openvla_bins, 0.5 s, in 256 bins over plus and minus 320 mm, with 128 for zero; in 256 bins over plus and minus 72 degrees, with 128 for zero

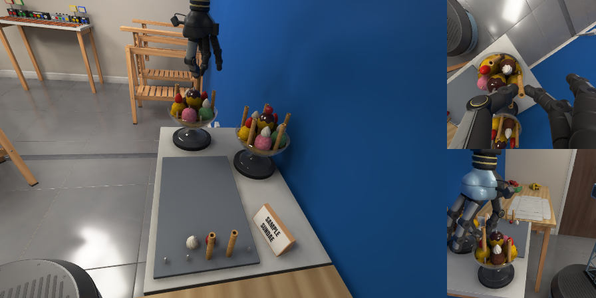R -86 -277 715, -8 77 63, 45 -54 71, 7, tips 0 -17 175, 30 96 176, 0 14 178, -30 95 176. Camera 462, 12 -80 -59

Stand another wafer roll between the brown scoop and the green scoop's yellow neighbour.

127 132 131 128 128 128 0 128 128 128 128 128 128 128 128 128 128 128 128
